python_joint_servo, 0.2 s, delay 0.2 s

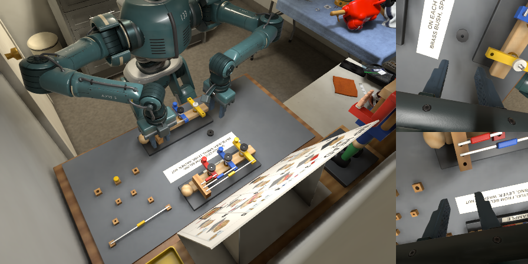R joints 120 52 -117 108 107 -82 51, 437 -244 993, 0 1 -100, 1 100 1, 39. L joints 98 14 -89 92 -83 93 -5, 434 -3 989, 0 1 -100, -99 -12 0, 41. Torso joints 366. Base. Camera 895 -431 1699, -48 36 -80, 58 82 2
right.servo_j([2.090, 0.907, -2.038, 1.878, 1.863, -1.436, 0.884])
right.gripper.move(0.039)
left.servo_j([1.703, 0.242, -1.557, 1.604, -1.447, 1.620, -0.086])
left.gripper.move(0.041)
torso.move(0.366)
base.move(0.000, 0.000, 0.000)

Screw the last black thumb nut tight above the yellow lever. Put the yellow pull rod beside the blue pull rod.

right.servo_j([1.983, 0.897, -2.049, 1.554, 1.828, -1.424, 0.577])
left.servo_j([1.637, 0.149, -1.632, 1.506, -1.506, 1.530, 0.463])
